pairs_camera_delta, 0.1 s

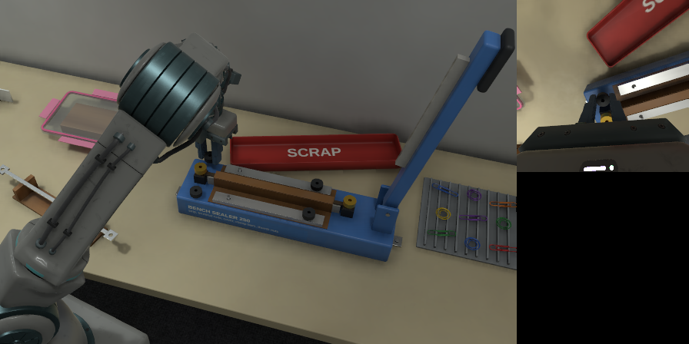R -99 -35 1178, 0 66 75, 87 37 -32, 24. Base. Camera 951, 2 -66 -75

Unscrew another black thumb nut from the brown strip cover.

position x=-2 y=+12 z=+13 rotation rx=+0.0 ry=+0.0 rz=+0.0 grip=-23 | base forward=+0 left=+0 turn_left=+0.0
